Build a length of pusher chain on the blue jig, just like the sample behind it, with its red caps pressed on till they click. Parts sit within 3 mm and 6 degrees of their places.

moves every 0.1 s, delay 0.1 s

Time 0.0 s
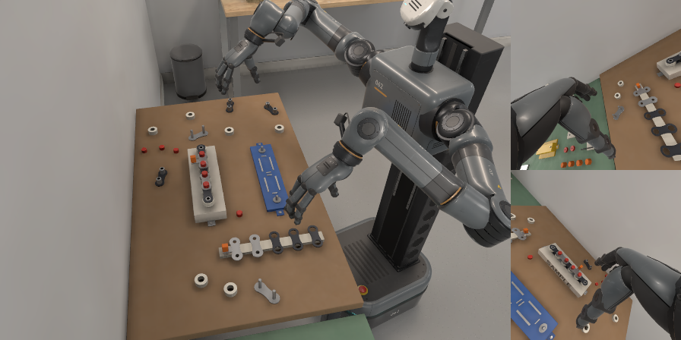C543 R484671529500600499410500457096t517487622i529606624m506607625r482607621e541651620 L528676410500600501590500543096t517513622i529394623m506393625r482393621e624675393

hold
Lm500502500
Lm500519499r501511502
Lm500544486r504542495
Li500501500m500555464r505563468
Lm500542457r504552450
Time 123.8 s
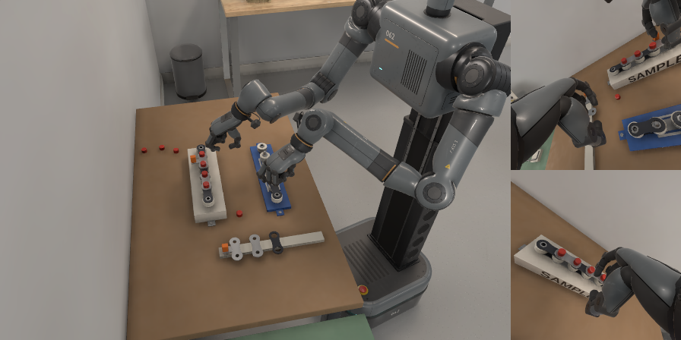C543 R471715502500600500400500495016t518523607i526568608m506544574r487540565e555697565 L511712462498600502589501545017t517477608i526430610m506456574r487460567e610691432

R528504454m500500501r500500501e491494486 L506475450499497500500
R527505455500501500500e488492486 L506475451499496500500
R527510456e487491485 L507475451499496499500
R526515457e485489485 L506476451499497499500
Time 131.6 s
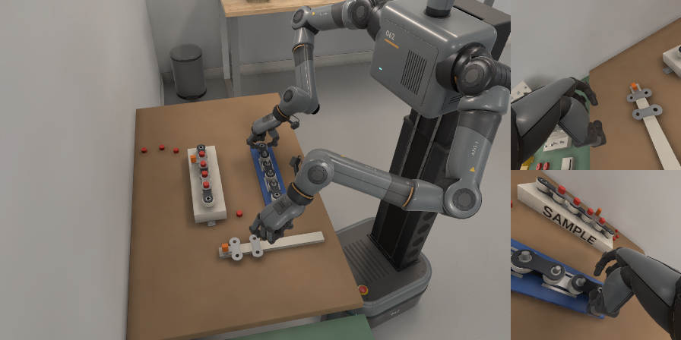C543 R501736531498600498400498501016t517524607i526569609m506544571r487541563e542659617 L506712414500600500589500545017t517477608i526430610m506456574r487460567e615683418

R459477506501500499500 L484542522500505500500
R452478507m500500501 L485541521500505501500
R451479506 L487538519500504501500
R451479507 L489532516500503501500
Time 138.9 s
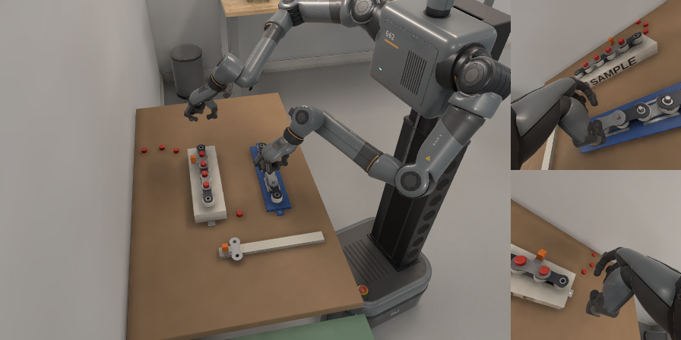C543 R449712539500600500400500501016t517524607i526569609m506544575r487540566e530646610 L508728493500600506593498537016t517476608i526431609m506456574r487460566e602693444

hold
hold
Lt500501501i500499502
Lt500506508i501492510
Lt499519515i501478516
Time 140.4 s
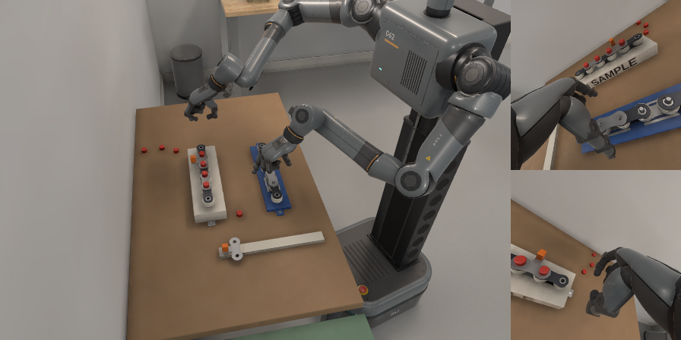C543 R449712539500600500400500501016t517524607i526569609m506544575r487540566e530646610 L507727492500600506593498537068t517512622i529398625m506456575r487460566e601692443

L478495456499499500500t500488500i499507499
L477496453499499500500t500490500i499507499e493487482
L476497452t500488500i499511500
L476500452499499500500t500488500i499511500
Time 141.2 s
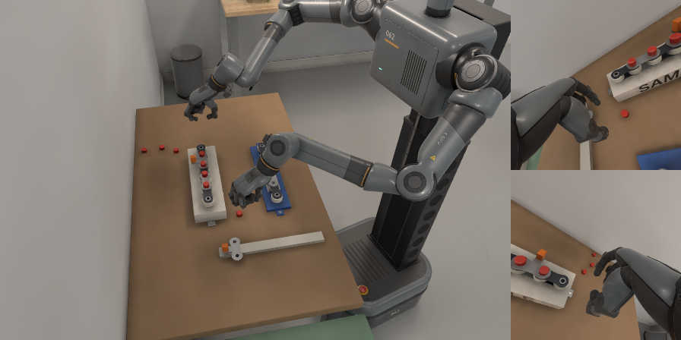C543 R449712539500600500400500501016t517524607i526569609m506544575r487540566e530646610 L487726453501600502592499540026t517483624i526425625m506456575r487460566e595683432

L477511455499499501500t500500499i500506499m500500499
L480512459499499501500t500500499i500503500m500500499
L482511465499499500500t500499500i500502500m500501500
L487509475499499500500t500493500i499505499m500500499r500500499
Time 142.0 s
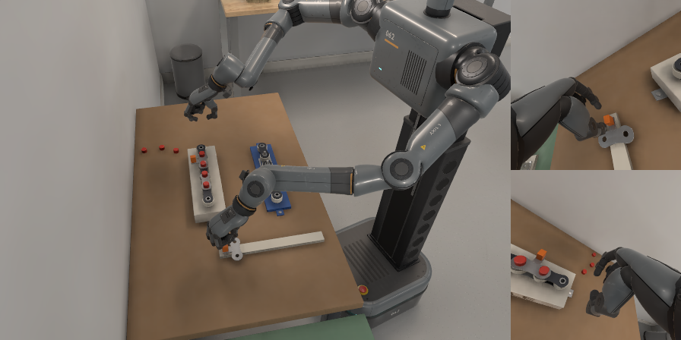C543 R449712539500600500400500501016t517524607i526569609m506544575r487540566e530646610 L472734426501600501591499542017t517478624i525432625m506456575r487460567e584674433

hold
L501506501
L501513501
L501514501500499500500
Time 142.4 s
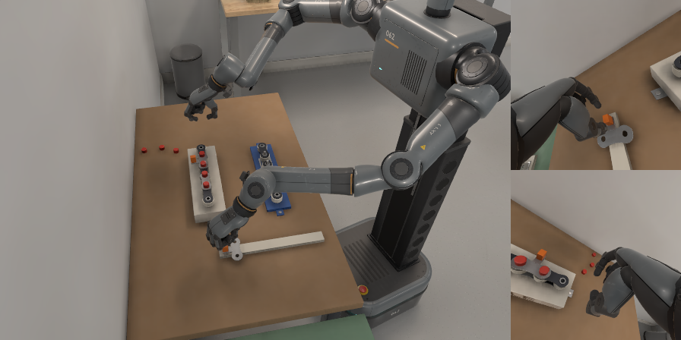C543 R449712539500600500400500501016t517524607i526569609m506544575r487540566e530646610 L473736426500600500591500542017t517477624i526430625m506456575r487460567e584674433

L501512500t500497500i500503500
L500511501i500503499e499500502
L500510500t500491498i499508498m500500497r500500498e498499501
L500506499t500496500i500504500m500499500r500500499e499499501
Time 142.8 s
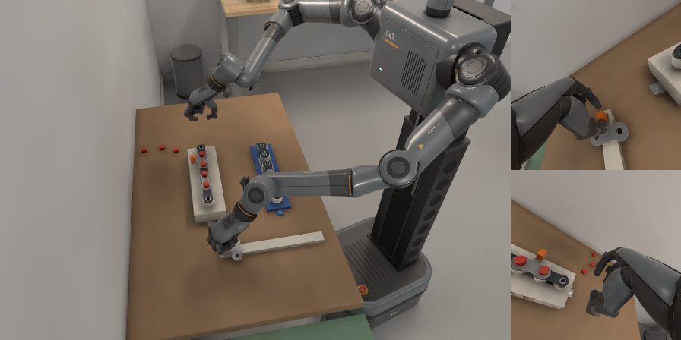C543 R449712539500600500400500501016t517524607i526569609m506544575r487540566e530646610 L473741426500600500591500542013t517474624i525433624m506456575r487460567e584675435

Lt499492500i499508501m500500501e500500502
Lt500500501i500499500m500500501
Lt501492498i500507497m500500498r500500499
Lt502485495i499514494m500500497r500500497
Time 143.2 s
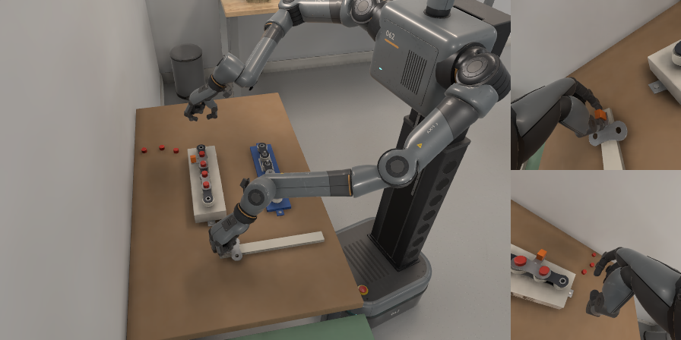C543 R449712539500600500400500501016t517524607i526569609m506544575r487540566e530646610 L473742426500600500591500543006t517469624i525438625m506456575r487460566e583675436

L500500500t502484494i499516494m500500497
L500500500t502484494i499516494m500500497r500500497
L500498501t503484495m500500497r500500497
L502489505t504484495i499516494m500500497
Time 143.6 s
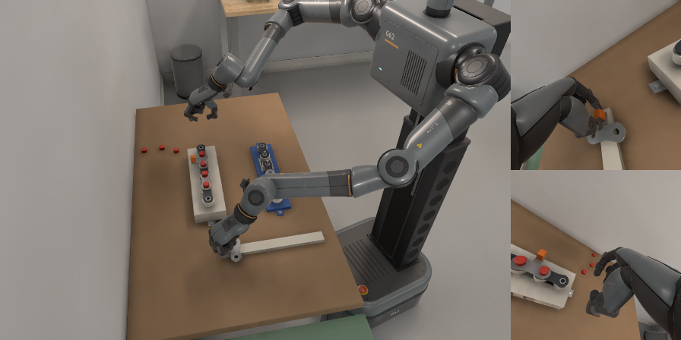C543 R449712539500600500400500501016t517524607i526569609m506544575r487540566e530646610 L473742426500600500591500543002t515467622i525439624m506456571r487460562e583675436

L504481511m500500497r500500497
L507480526
L510483540m500500497r500499497
L512485547
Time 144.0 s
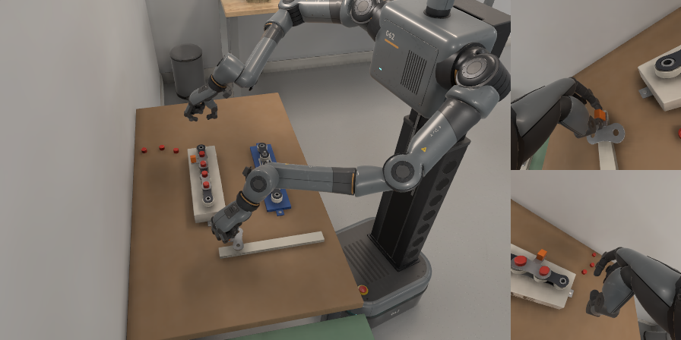C543 R449712539500600500400500501016t517524607i526569609m506544575r487540566e530646610 L475735434500600500590500543002t515467622i525440624m506456567r487460559e586677434

L513487550t505484495m500500497
L513489551500501500500r500499499e504508507
L513490551
L513492550
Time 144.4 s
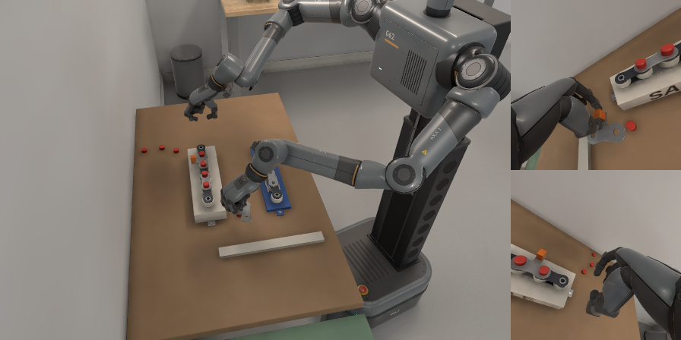C543 R449712539500600500400500501016t517524607i526569609m506544575r487540566e530646610 L481730455499600500591501542002t515467623i525440624m506456564r487458557e590681436

L513493550
L513493551e493499510
L513494550e491497509
L513495549e492500516
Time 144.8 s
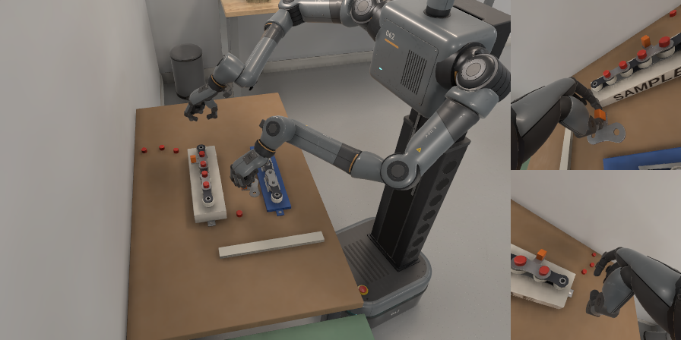C543 R449712539500600500400500501016t517524607i526569609m506544575r487540566e530646610 L487726477499600500591501542003t515467623i525440624m506456564r487458557e589683442

L513496550e493503522
L513498551
L513501549
L512504545500501499500
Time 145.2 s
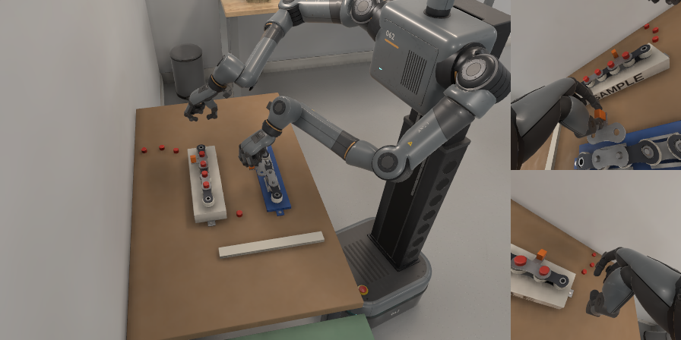C543 R449712539500600500400500501016t517524607i526569609m506544575r487540566e530646610 L493725499499600500591500542003t515467623i525440624m506456564r487458557e586684450

L510506538e492497518
L508506528t506483494m500499499r500499499e490492508
L505505518e490491502
L502502509e494495500
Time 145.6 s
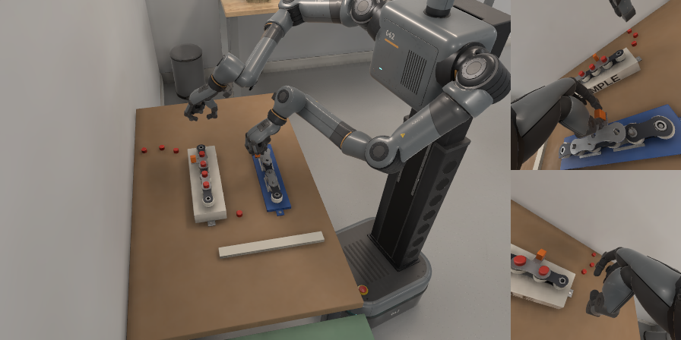C543 R449712539500600500400500501016t517524607i526569609m506544575r487540566e530646610 L497728514500600500591500541003t516467623i525440624m506455564r486457556e583683458

hold
hold
hold
L500503503500497501500e498498504
L500505507500495501500e495496507
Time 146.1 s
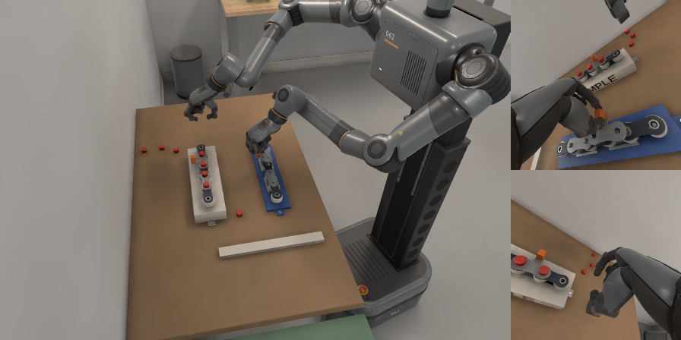C543 R449712539500600500400500501016t517524607i526569609m506544575r487540566e530646610 L497728515500600500591500541003t517467623i525439624m506455563r486457556e582682458

L499507506e495495505
L499508502499498501500e496496501
L500508500e496496499
L500507500500500500500e497496498
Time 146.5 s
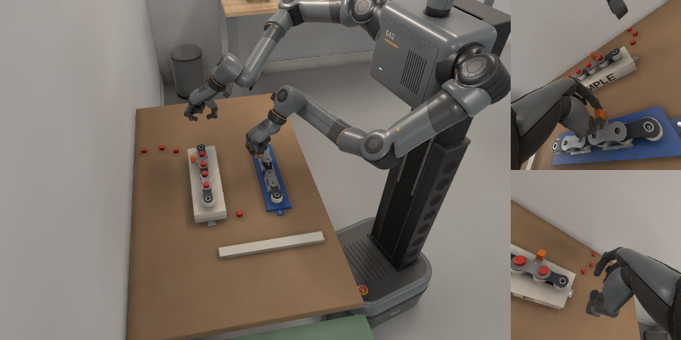C543 R449712539500600500400500501016t517524607i526569609m506544575r487540566e530646610 L497731518499600499589501546003t517467623i525439624m506455563r486457556e580680460

Le498498498
hold
hold
hold
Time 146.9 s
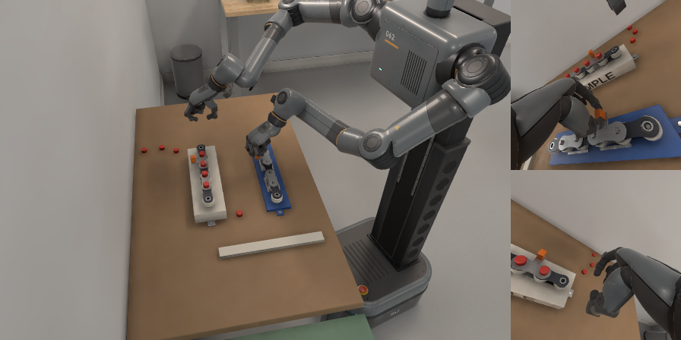C543 R449712539500600500400500501016t517524607i526569609m506544575r487540566e530646610 L497733518499600499589501546003t517467622i525439624m506455563r486457556e579679460

L501500500
Rt500498503i500504505m500500504
Rt500488512i501515513m500505522
Rt500475516i502529515m500528543
Rt500470511i502528509m500552543
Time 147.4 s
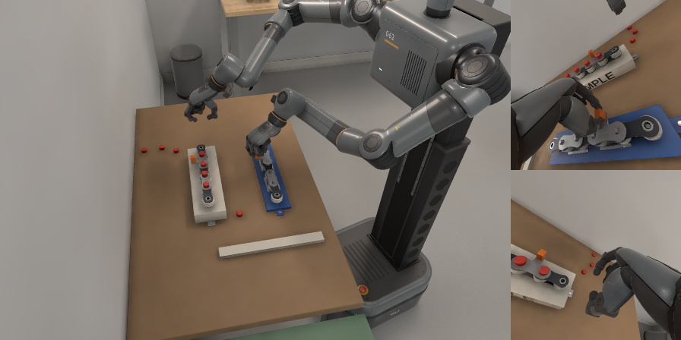C543 R449712539500600500400500501022t517521612i526574616m506544582r487540566e530646610 L497733518499600499589501546003t517467622i525439624m506455563r486457556e579679460

Rt500475503i502521501m500552526
Rm500537507
Rm500518500
hold
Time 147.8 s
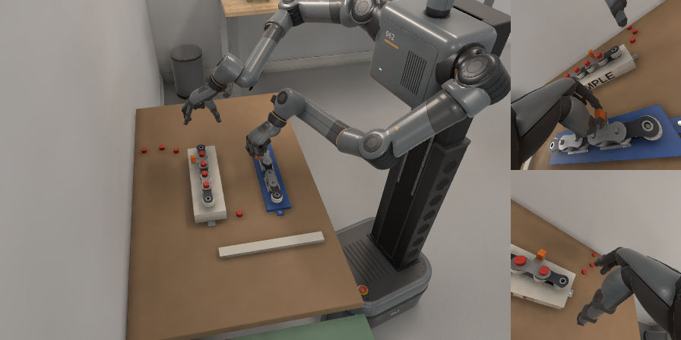C543 R449712539500600500400500501096t517489622i529605624m506599625r487540566e530646610 L497733518499600499589501546003t517467622i525439624m506455563r486457556e579679460

hold
hold
hold
R490507501501496500500t500511502i500496501m500496500 L500503500
R479515502501492500500t500516502i499490501m500490500 L500506500t503488496i499512495e497496498
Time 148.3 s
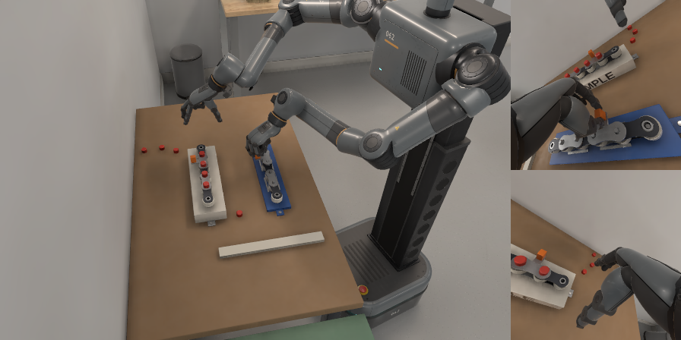C543 R449712539500600500400500501096t516488622i529605624m506607625r487540566e530646610 L497733518499600499589501546003t517467622i525439624m506455563r486457556e579679460

R469523502500489500500t500516501i499489500m500488500 Lt501496499i500504499e495493496
R464528502499488500500t500512500i499492499m500489500 Lt500501500i500499500
R465534502500488500500t500511500i499492499m500488500 Lt500501500i500499500
R468536502500488501500t500513500i499489500m500488500 Lt500502500i500498500
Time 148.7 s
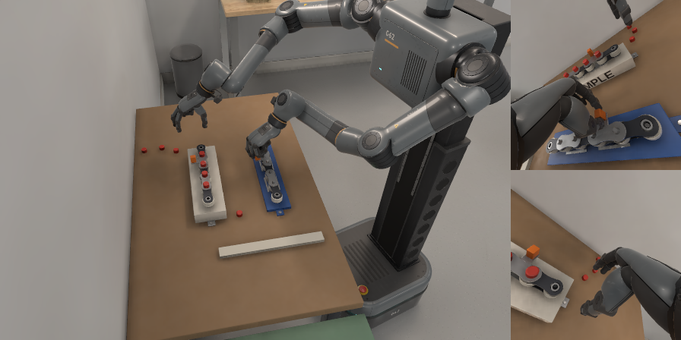C543 R437722540501600500401501486072t517505624i528592625m506595625r487540566e527651603 L497735518499600499589502546005t516468623i525438624m506455563r486457556e578678459

R472533502500490501500t500515500i499488500m500488500 Lt500502500i500498500
R476529502500492501500i499488500m500488500 L500497500t500502500i500498500e498496498
R482521501500494501500t500502500i499488500m500488500 L500488499t501503500m500500501r500500501e494491493
R488514501500496501500t500501500i500495500m500495500 L501478496t501503500i500499500m500501505r500501505e494490489
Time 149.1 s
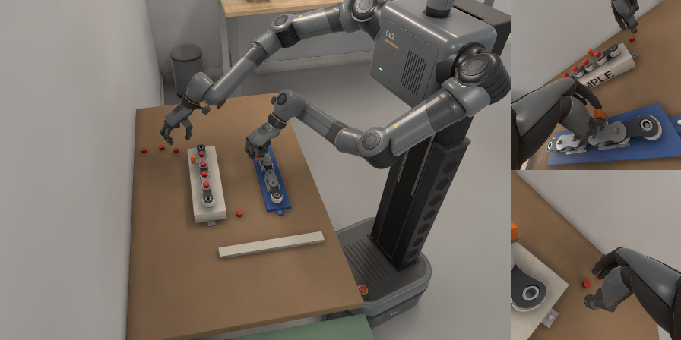C543 R425736541501600500404501471042t517521624i526579625m506580625r487540566e522657590 L497735518499600499589501546008t516470623i525436624m506455563r486457556e577677459

R494507501500498501500t500502500i500495500m500495500 L505476486t500503501i500499501m500500506e500495481
R498501500i500499499m500498499 L509479473500499500500t500502501i500498501m500500506r500501505e506499472
Rt500501500i500498500m500497500 L512485460500498500500m500500506r500501505e512501463
Rt500503500i500498500m500498500 L514490452500498499500t500501500i500499500m500501505r500501505e520505461
